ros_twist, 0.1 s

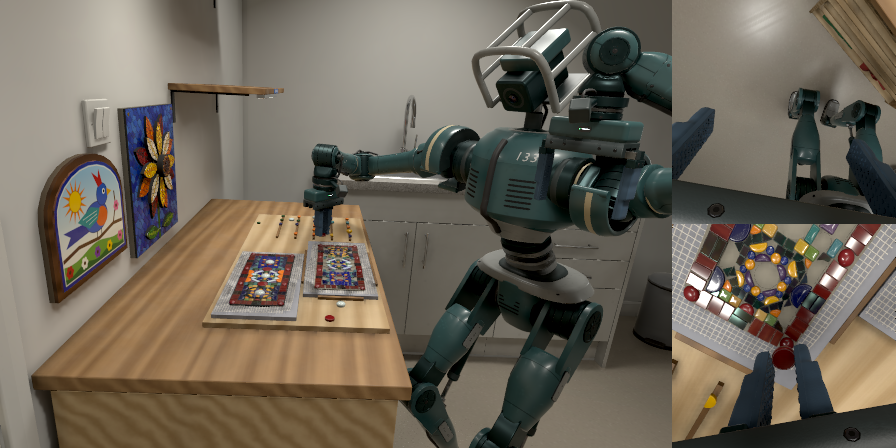R 368 -361 69, 0 0 -100, 97 23 0, 18. L 329 292 307, 0 0 -100, 0 -100 0, 110. Base. Camera 995 629 449, -54 -79 -29, -84 55 5

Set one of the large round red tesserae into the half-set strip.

right_twist: {linear: {x: 0.015, y: 0.215, z: -0.008}, angular: {x: -0.02, y: -0.02, z: -0.01}}
right_gripper: {position: 0.000}
left_twist: {linear: {x: 0.000, y: 0.000, z: 0.000}, angular: {x: 0.00, y: 0.00, z: 0.00}}
left_gripper: {position: 0.110}
cmd_vel: {linear: {x: 0.000, y: 0.000}, angular: {z: 0.00}}
